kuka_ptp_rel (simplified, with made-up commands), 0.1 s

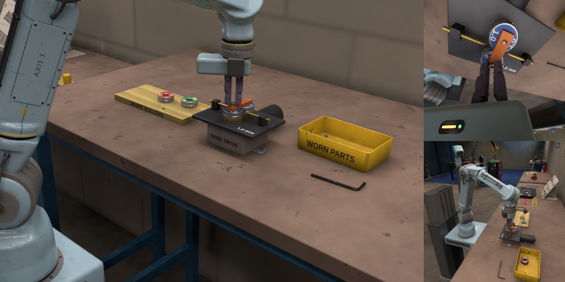R joints 40 14 18 97 -28 82 100, 472 -190 108, 1 0 -100, 60 -80 1, 8. Torso joints 457. Camera -308 -804 478, 68 59 -43, 66 -75 2

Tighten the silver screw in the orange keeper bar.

PTP_REL {A1 -0.38, A2 -0.01, A3 -0.62, A4 0.06, A5 0.16, A6 -0.06, A7 10.97}
GRIP(0.0)
